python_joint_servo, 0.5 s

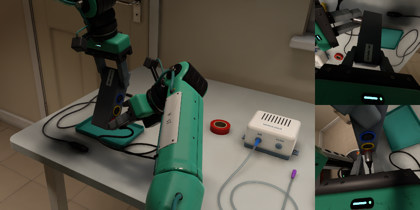R joints 84 -14 -71 63 -57 91 -45, 440 278 126, -67 37 -64, 68 66 -33, 24. L joints -6 130 26 124 -60 79 -91, 438 345 214, 18 12 -98, -71 70 -4, 55. Torso joints 401. Camera 398 -405 537, 17 87 -46, 98 -18 3
right.servo_j([1.468, -0.236, -1.231, 1.093, -0.990, 1.589, -0.793])
right.gripper.move(0.024)
left.servo_j([-0.097, 2.267, 0.454, 2.161, -1.048, 1.375, -1.580])
left.gripper.move(0.055)
torso.move(0.401)

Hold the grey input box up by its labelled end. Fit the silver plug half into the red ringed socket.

right.servo_j([1.464, -0.226, -1.229, 1.105, -0.992, 1.585, -0.796])
right.gripper.move(0.000)
left.servo_j([-0.095, 2.266, 0.455, 2.160, -1.046, 1.376, -1.580])
left.gripper.move(0.046)
